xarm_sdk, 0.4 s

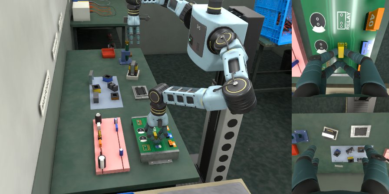R 359 -323 277, 0 0 -100, 0 100 0, 112, tips 19 -66 131, 19 66 131, -19 66 131, -19 -66 131. L 350 287 58, 0 -1 -100, -100 -1 0, 5, tips 18 12 129, 19 -9 130, -19 -6 130, -19 4 130. Base. Camera 596 1181 826, -18 -83 -52, -98 19 4
right.set_servo_cartesian([359.1, -322.9, 277.4, 179.9, -0.1, -180.0])
right.set_gripper_position(850)
right.move_thumb(18.6, -65.9, 131.2)
right.move_index(18.6, 65.7, 131.2)
right.move_middle(-18.6, 65.7, 131.2)
right.move_ring(-18.6, -65.7, 131.2)
left.set_servo_cartesian([349.7, 287.5, 58.3, -179.7, -0.6, -89.6])
left.set_gripper_position(39)
left.move_thumb(18.2, 11.8, 129.5)
left.move_index(18.6, -9.5, 129.7)
left.move_middle(-18.6, -5.9, 130.3)
left.move_ring(-18.6, 3.9, 130.1)
base.move(0.0, 0.0, 0.0)

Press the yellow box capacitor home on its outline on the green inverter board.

right.set_servo_cartesian([359.8, -322.5, 277.5, 179.9, -0.2, -180.0])
left.set_servo_cartesian([348.8, 287.5, 46.0, -180.1, 0.0, -89.6])
left.set_gripper_position(0)
left.move_thumb(18.4, -6.1, 121.5)
left.move_index(18.6, 17.4, 113.9)
left.move_middle(-18.6, 20.1, 113.0)
left.move_ring(-18.6, -21.9, 112.0)
base.move(-0.2, 0.1, 0.0)
